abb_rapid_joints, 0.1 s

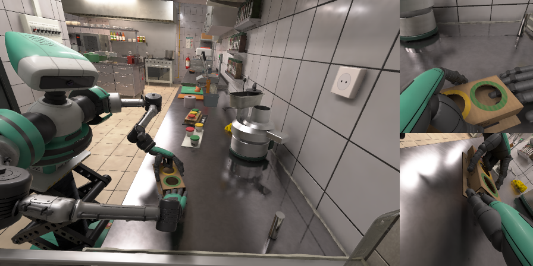R joints -66 137 59 73 156 -63 -98, 577 -162 795, 3 18 -98, -18 97 18, 28, tips 56 104 74, 27 142 99, 4 152 103, -18 145 97, -40 123 85. L joints 103 36 -98 124 33 -78 135, 529 -13 854, 29 -48 -83, -89 -45 -5, 83, tips 16 -2 125, 24 -100 126, 6 -100 126, -10 -42 56, -21 -42 50. Torso joints 147. Base. Camera 693 -606 1345, -7 90 -43, 99 11 7
T_ROB_R: MoveAbsJ [-65.9,136.9,59.4,72.6,156.2,-62.7,-98.5], vmax, fine, tool0;
T_ROB_R: g_MoveTo 28.4;
T_ROB_R: Set_thumb [55.7,103.6,74.5];
T_ROB_R: Set_index [26.5,141.7,99.0];
T_ROB_R: Set_middle [4.1,152.4,103.1];
T_ROB_R: Set_ring [-17.7,144.8,96.9];
T_ROB_R: Set_little [-40.0,122.9,84.8];
T_ROB_L: MoveAbsJ [103.3,35.7,-98.2,123.5,32.7,-77.8,134.8], vmax, fine, tool0;
T_ROB_L: g_MoveTo 83.0;
T_ROB_L: Set_thumb [16.5,-1.9,124.7];
T_ROB_L: Set_index [23.5,-99.7,125.9];
T_ROB_L: Set_middle [6.1,-100.0,125.7];
T_ROB_L: Set_ring [-10.3,-42.2,55.7];
T_ROB_L: Set_little [-21.4,-41.7,50.2];
Set_torso [147.5];
Set_base [0.0,0.0,0.0];

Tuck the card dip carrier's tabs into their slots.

T_ROB_R: MoveAbsJ [-62.7,137.7,57.2,73.0,152.8,-62.9,-95.1], vmax, fine, tool0;
T_ROB_R: g_MoveTo 7.5;
T_ROB_R: Set_index [26.5,126.7,111.1];
T_ROB_R: Set_middle [5.3,124.4,123.8];
T_ROB_R: Set_ring [-17.7,144.7,97.0];
T_ROB_R: Set_little [-40.1,122.8,84.7];
T_ROB_L: MoveAbsJ [102.6,36.0,-98.5,123.4,31.6,-76.7,135.7], vmax, fine, tool0;
T_ROB_L: g_MoveTo 67.5;
T_ROB_L: Set_thumb [15.8,-9.8,125.8];
T_ROB_L: Set_index [22.5,-92.3,126.7];
T_ROB_L: Set_middle [6.3,-95.3,126.0];
T_ROB_L: Set_ring [-10.6,-42.5,55.6];
T_ROB_L: Set_little [-21.4,-41.8,50.9];
Set_base [0.1,-0.1,0.0];
